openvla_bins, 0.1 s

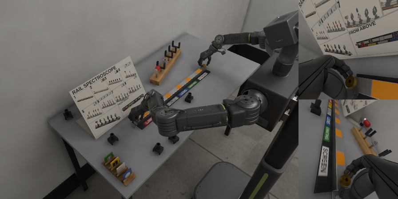R 388 -244 1748, 3 70 71, -98 17 -13, 30, tips 12 18 104, 20 61 106, 5 61 105, -9 34 55, -18 34 49. L -69 108 1401, 1 70 71, 100 -3 2, 29, tips 13 -18 104, 20 -60 106, 5 -61 105, -9 -34 55, -18 -33 50. Base. Camera 1113, -1 -71 -71

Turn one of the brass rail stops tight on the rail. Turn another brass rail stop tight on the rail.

127 128 128 127 121 122 96 128 128 128 128 128 128 128 128 128 128 128 128 128 128 128 127 127 128 128 119 121 92 128 128 128 128 128 128 128 128 128 128 128 128 128 128 128 128 128 128
